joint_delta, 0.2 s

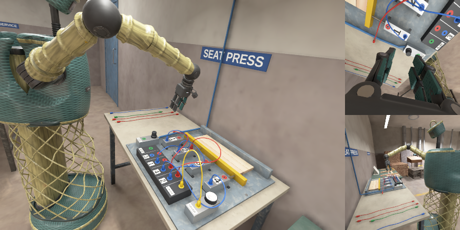R joints 126 28 45 91 -36 -69 83, 767 -108 316, -22 23 -95, -74 -68 0, 42. Torso joints 717. Base. Camera 688 -1067 649, 6 92 -38, 99 -1 12

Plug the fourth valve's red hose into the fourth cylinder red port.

R451478530470548519525499 B500500500
